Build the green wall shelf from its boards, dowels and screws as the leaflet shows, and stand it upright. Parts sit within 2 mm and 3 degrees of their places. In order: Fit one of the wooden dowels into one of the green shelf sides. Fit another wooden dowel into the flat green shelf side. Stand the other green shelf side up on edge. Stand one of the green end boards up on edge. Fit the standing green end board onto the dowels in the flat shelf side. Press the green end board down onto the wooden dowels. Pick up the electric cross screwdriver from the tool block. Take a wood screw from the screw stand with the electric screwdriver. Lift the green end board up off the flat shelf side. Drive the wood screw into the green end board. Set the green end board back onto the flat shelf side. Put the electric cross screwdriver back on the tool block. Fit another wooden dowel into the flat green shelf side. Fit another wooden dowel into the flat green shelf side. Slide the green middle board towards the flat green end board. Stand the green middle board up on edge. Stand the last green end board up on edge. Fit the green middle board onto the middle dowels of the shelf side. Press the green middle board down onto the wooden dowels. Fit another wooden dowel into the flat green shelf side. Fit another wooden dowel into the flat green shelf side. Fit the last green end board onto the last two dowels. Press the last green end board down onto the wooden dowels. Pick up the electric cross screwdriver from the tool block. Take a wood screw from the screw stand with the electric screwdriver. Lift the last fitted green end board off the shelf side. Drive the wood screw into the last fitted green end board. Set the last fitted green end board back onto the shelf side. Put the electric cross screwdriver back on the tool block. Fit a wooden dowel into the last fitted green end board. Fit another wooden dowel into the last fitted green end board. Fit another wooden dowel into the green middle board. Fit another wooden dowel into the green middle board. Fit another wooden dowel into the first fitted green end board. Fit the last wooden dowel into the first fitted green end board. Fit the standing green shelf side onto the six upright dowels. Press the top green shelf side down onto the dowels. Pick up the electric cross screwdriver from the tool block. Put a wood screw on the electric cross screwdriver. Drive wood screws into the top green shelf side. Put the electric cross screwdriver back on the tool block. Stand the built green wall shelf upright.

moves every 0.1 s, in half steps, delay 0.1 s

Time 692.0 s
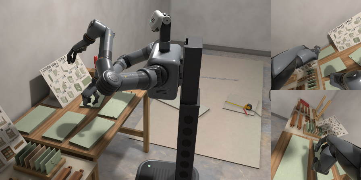C529 R434730618500600500421500438007t518529608i525563609m506544575r487540566e482703717 L427659624500600500598500479000t550426588i526430629m506440607r486434613e469649536

Lt482521494
Lt490509497i500498501m500501494r500500491
Lt491504498i501489505r500500497
Rt506503502i500506503m500500503r500500501 Lt492505498
Rt528517502i502528509m500503521r500499510 Lt492505497i501486505
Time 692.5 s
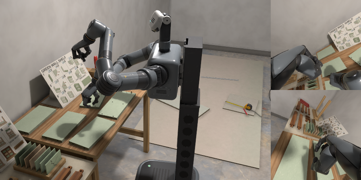C529 R434730618500600500421500438007t519530608i525564610m506544575r487540566e482703717 L427659624500600500598500479000t535451585i523465618m506456575r487460567e469649536

Rt544535494i505554505m500538548r500514539 Lt493505497i501486505
Rt542550479i507567488m500591536r496560551 Lt493505497i501486505
Rt519556467m500600508r491601521 Lt494506497i501485506
Rt497543470r492591492 Li501484506
Rt491524483i501507494 Lt495506497
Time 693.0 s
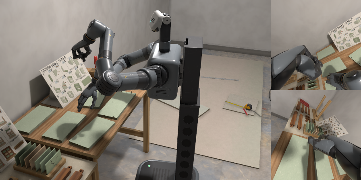C529 R434730618500600500421500438030t568592581i533637603m506642612r480630610e482703717 L427659624500600500598500479000t535453585i522465618m506456575r487460567e469649536

Rt492507495i500496504m500503497r499513490 Lt495506496i501483507
Rt495492506i497472520m500476513r501489509 Lt496507497
Rt491477511i493439527m500424511r506441521
Rt482464511i492422517m500403476r508406495 Lt496507496
Rt470455501i494435503m500426455r507415461 Lt496507496
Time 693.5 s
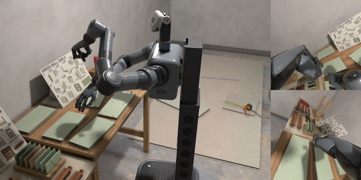C529 R434730618500600500421500438000t553581585i527584628m506575619r484586619e482703717 L427659624500600500598500479000t536455585i522465618m506456575r487460567e469649536

Rt472464496i497464496m500469457r503454448
Rt482480495i499484496 Lt494505497
Rt489491494i500500501m500499494 Lt494505496
Rt490495495i500505502 Lt495505496
R499502516500504500500t490497496i500504502 L497514508500498498500
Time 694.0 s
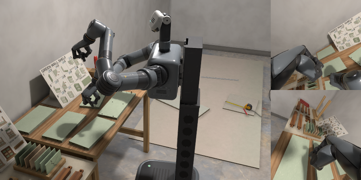C529 R434730618500600500421500438000t535547586i523539620m506544575r487540567e482703717 L427659624500600500598500479000t536456585i522466618m506456575r487460567e469649536

R498506538502512498500t491497495i500506502 L493534517501492496500t494505497
R493512566504520499500t491496496 L487556530501488494500t494505496
R491518588505524497500t491496495 L481576539501484494500t495505496
R491520602505528497500t491496496i501511505 L478588545501482492500
R492520606507532497500t491496495 L479594549501480492500t494505497
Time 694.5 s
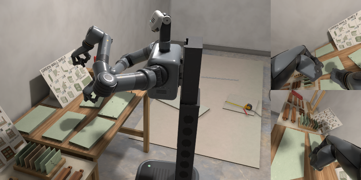C529 R432733637502600503411503454000t535546586i522532616m506544575r487540567e490705728 L423675632506600502599494490000t536456585i522466618m506456575r487460567e462655543

R492520608509532497500t492495496i501514507 L479596549501480492500t494505496
R490520608509532497500t492495495i501513507e541494556 L480596547501480492500t495505496
R490520608507532497500t492495496i501515508e542490552 L478596547503480492500e470534546
R490520608507532497500t492495496i501513507 L478596547503480492500t494505497
R490520610507532497500t493495496i501514507 L478596547501480492500t494505496
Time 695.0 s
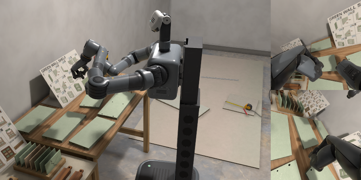C529 R431739666506600507402508483000t535545585i522533617m506544575r487540567e502704742 L418701645514599505598485509000t536456585i522466618m506456575r487460567e453666556

R492520610507530497500t493494495i501513506 L480596547502480490500t495505496
R490520608509530497500i501513506 L480596547504480490500
R490520608509532497500 L478596547503480492500t494505497
R490520608507532495500t497499497i501507503e531482530 L478596547503480492500t494505496e488540557
R490520610507532497500t498500498i500503501 L478594547503480492500t495505496e492538559
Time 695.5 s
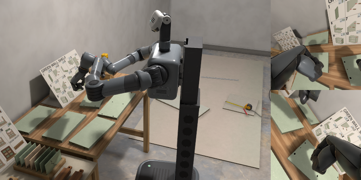C529 R429745696513599511401511512000t528541582i523546623m506544575r487540567e513701751 L413727658522597509593476527000t536456585i522466618m506456575r487460567e449678571

R490520610507532497500t497501498i500501501 L478594547503480492500e495540564
R492520610507532497500t498501498 L478594547503480492500t494505496
R492520610509532497500t498502498 L478592545503480492500
R490520608509532497500i500501500 L481586541501480492500t495505496
R490520608507532497500i500501500 L484570534503484494500t494505496
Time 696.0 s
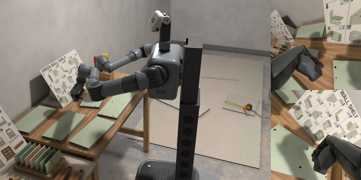C529 R427750726519597512410512542000t525542581i523547624m506544575r487540567e520698756 L408752671528595515584468544000t536456585i522466618m506456575r487460567e450689590

R490520608507532497500t500501499 L487554526503488496500t494506495
R490518610508532499500t500501499i500502501e501490504 L491530515t495506496
R490518608508530499500 L497510506t496505496
R491516604507530497500 Lt494505495
R492516598507528497500t500501499i500500499 Lt494505496
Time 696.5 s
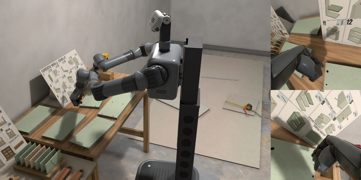C529 R425756755526596511427512567000t525543581i524548624m506544575r487540567e519697756 L406759675529594518581466548000t536456584i522466618m506456575r487460567e452692596

R492514582506524499500 Lt495505496
R494512562504518501500 Lt494505495
R496506536502510500500i500502501 Lt494505496
Lt495505496
R500500500502500500500i500501500
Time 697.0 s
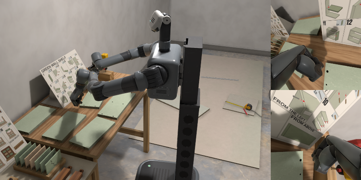C529 R424759770528595510437511577000t525543581i524548624m506544575r487540567e517697755 L406759675529594518581466548000t536456584i522466618m506456575r487460567e452692596

Lt494505495
Lt495505496
R499510496i500501500 L502510502
R498526489500498500500 L505522507t494505496
R498534488 L505528507
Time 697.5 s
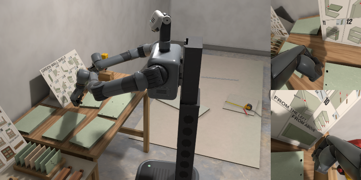C529 R424761769528595510436510576000t525543581i523547624m506544575r487540567e516699754 L407762676529594518581466548000t536456584i522466618m506456575r487460567e452693597

R497532491 L504528503t495505496
R497528495 L504528503t493505495
R499524496e496504497 L502526500t494505495e503504509
R500516498 L500516500t495505495
L500506500t496505496
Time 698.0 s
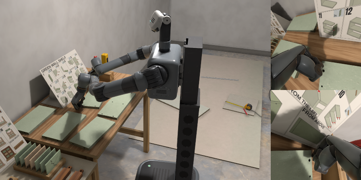C529 R423768767528595510436510576000t525543581i523547624m506544575r487540567e515701752 L407768677529594518581466548000t536456584i522466618m506456575r487460567e453695599

Lt494505495
Lt494505496
Lt495505495
L500502500
L500504500t494505495
L500504500
Lt495505495
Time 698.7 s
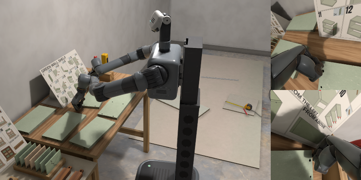C529 R423769767528595510436510576000t525543581i523547624m506544575r487540567e515701752 L407769677529594518581466548000t536456584i522466618m506456575r487460567e453696599

L500500500t495505496
Lt494505495
hold
L500502500t495505495
L500504500t495505496
L500504500t493505495
Lt494505495
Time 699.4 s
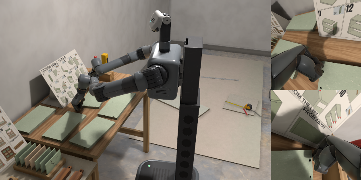C529 R423769767528595510436510576000t525543581i523547624m506544575r487540567e515701752 L407770677529594518581466548000t536456584i522466618m506456575r487460567e454696599

hold
Lt495505495
hold
R499502496 L500496500t497503497i501484506
R496506489 L500490502t498503498i501486505
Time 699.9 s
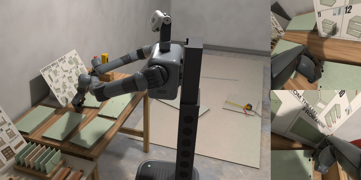C529 R424768767528596510436510576000t525543581i523547624m506544575r487540567e515701752 L408768677529594518581466548000t532460581i523458622m506456575r487460567e453696599

R496506487 L499490506i501488504
R496504485i500502501 L499496508t498501498
R500506488 L502502512t498500498i500495501
L504504515t497499498i500498501
Li500499500
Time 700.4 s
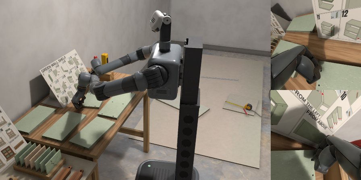C529 R423768765528595511436510576000t525543581i524549624m506544575r487540567e514702752 L408767679529594518581466548000t530459581i524449625m506456575r487460567e454695602

Rt499501499i500499500 L501504508t498499498i500501500
Rt499501500i500498499 Lt498498499i500503499
Lt498498499
Ri500498499 Lt497498499i500504499
R499508494 L503504507t497499499i500504499
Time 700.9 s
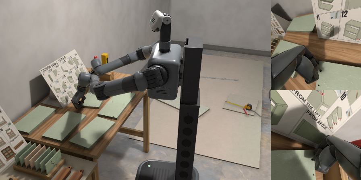C529 R423768765528595511436510577000t524544581i524549624m506544575r487540567e514702752 L407767679529594517581466548000t526457581i524450625m506456575r487460567e454695602

R499506492i500497499 L503502507i500502499
R499504492500498502500 L505498509502500500500t498499500i500504498
R501500492499498506500 L505494509502500502500
R501494492499498506500i500496499 L505492507501502504500i500504499
R501490492501498508500 L505486507501502506500i499507498
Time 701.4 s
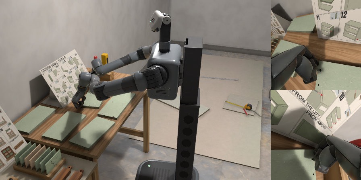C529 R423768765525596511436508576000t524544581i524551625m506544575r487540567e516702753 L408767680527595518581468549000t523456581i524447625m506456575r487460567e454695601

R501484492500500510500i500495498 L505482505503500507500
R503482492500500510500i499494498 L506480503503500507500i499508497
R505480493500498510500 L507478505503502507500i499509497
R503480492500498512500i499491497 L507478505503502509500i499510496
R501480492500500514500i499491497 L505476507503502509500
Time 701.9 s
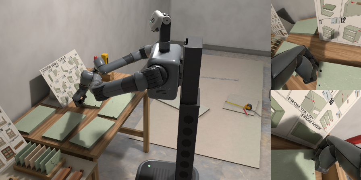C529 R424764765516598513435500576000t524544581i524551625m506544575r487540567e522700755 L408762679521596519583472548000t523456581i524451625m506456575r487460567e452694598

R495478491502500514500i499491496 L499474508503500509500i499509496
R485476491501498516500i499491496 L490470510504500511500
R479474492501498518500 L484470511504502513500i499509496
R477474494501498518500i499493497 L482470511504502513500i499508497e494482501
R477474492503498519500 L482472511504502511500
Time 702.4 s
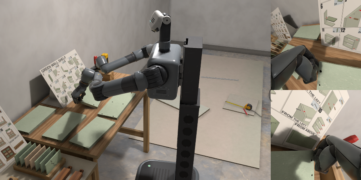C529 R421758766502599516437489577000t524544581i524548624m506544575r487540567e525699757 L405756680512597520585480548000t523456581i524451624m506456575r487460567e451691596

R479474492503498519500 L482472513504502511500i499509497
R481474493501498518500 L484472511504502513500i499511495
R479474490501498518500 L486472512504502513500
R481476491501498518500 L488474512504502511500i499511495
R482478489501496518500 L488476512504502511500i499511495
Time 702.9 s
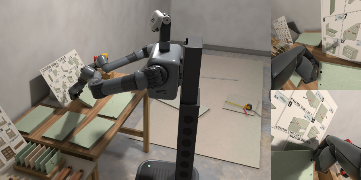C529 R416752767487597519439477576000t524543581i524548624m506544575r487540567e526700757 L399750681502597522587487548000t523456581i523453624m506456575r487460567e450689596

R484480489503496519500e506498503 L490476512504502513500
R484480489503498519500 L492476511504502513500i499511495
R486480489501498518500 L492478513504502513500
R486482489501498518500 L492478513504502511500
R488482490503498519500 L496480513504502511500
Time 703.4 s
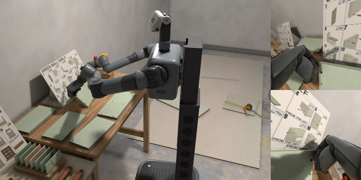C529 R412747767472594521444466575000t524543581i524548624m506544575r487540567e528700757 L395746681491597524588496548000t523456581i523454623m506456575r487460567e450688595

R492482488503498519500 L500480512504502513500
R504484487501496518500 L510482510504504513500
R517486485501496518500 L523484508504504513500e498496488
R525488482503498519500 L532486505504502513500i499509496e498496488
R525488482503498519500 L534486506502502511500e500500490
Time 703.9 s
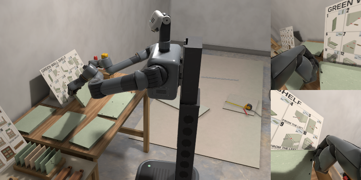C529 R414744767458587524450455574000t524543581i524548624m506544575r487540567e534701758 L397742681481595526588505547000t523456581i523454623m506456575r487460567e449687592

R525490482501496518500 L532488505502502511500e499502492
R525492482501496518500 L532492505504502511500i499510496e499502492
R525494482503498519500 L534492506504502511500
R527494482503498519500 L535494506504502511500
R527496482503498519500 L535496506504502511500i499510496
